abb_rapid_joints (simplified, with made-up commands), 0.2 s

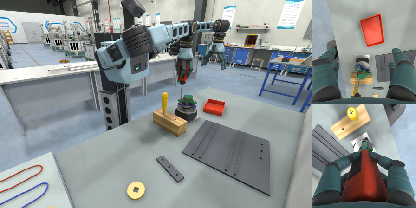R joints 110 25 -86 99 -70 98 127, 412 -36 283, 1 1 -100, -65 76 0, 16, tips 19 -15 129, 19 17 130, -19 19 131, -19 -17 130. L joints 129 32 -121 75 -57 92 15, 535 206 301, 0 0 -100, 94 -34 0, 112, tips 19 66 131, 19 -66 131, -19 -66 131, -19 66 131. Torso joints 668. Base. Camera 612 -778 476, -39 81 -44, 90 44 2
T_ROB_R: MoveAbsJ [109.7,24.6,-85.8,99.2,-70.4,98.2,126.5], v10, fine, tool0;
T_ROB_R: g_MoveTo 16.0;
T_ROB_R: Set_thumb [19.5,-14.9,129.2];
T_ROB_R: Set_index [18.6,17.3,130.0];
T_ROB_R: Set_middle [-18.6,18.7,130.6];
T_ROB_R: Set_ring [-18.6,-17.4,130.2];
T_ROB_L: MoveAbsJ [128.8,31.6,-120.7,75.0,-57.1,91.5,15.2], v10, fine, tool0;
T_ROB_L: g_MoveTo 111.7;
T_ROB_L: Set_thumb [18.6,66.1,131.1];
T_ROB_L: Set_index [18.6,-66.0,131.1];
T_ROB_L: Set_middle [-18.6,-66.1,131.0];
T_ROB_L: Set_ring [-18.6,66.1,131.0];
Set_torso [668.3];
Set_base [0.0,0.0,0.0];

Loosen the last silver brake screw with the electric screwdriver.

T_ROB_R: MoveAbsJ [109.0,24.7,-86.3,99.5,-70.8,97.7,126.4], v20, fine, tool0;
T_ROB_R: g_MoveTo 1.5;
T_ROB_R: Set_thumb [18.2,12.5,113.7];
T_ROB_R: Set_index [18.6,-24.0,101.2];
T_ROB_R: Set_middle [-18.1,-24.5,100.9];
T_ROB_R: Set_ring [-17.6,24.2,100.5];
T_ROB_L: MoveAbsJ [128.6,31.4,-120.7,74.6,-57.1,91.6,15.0], v10, fine, tool0;
Set_base [-0.1,0.1,0.0];
